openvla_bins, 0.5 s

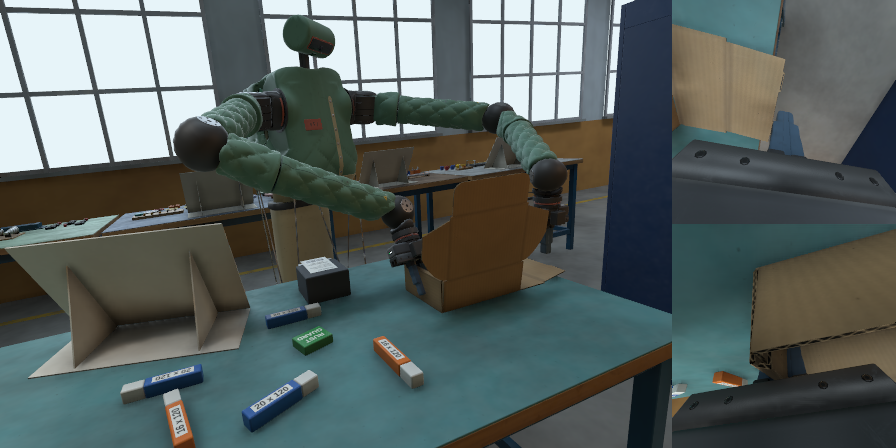R 217 160 877, 27 92 -30, 93 -17 32, 9. L 593 70 1009, 10 97 21, 93 -16 32, 0. Base. Camera 1203, -10 -97 -22

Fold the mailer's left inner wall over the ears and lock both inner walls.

128 128 128 128 128 128 0 125 150 131 122 123 145 1 128 128 128
